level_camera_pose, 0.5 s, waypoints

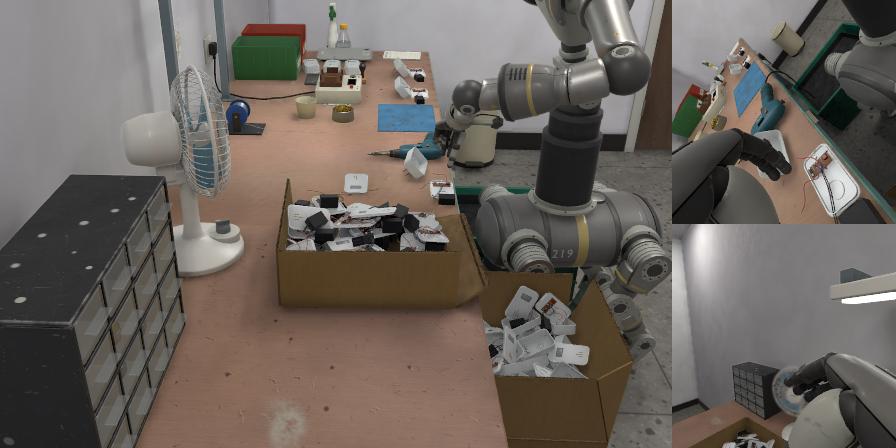R 274 233 1754, 6 59 -81, -88 -35 -33, 81, tips 13 -10 103, 18 89 104, 3 90 105, -11 90 102, -24 88 86. L 261 669 1549, -20 98 -3, -2 -4 -100, 58, tips 13 -3 104, 20 -72 105, 5 -75 105, -9 -34 56, -18 -33 50. Camera 1533, 0 48 88, 100 1 0
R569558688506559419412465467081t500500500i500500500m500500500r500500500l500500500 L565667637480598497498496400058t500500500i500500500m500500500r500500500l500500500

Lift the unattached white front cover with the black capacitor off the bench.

L567680634486599508490507401039t500491500i500506500m500509500
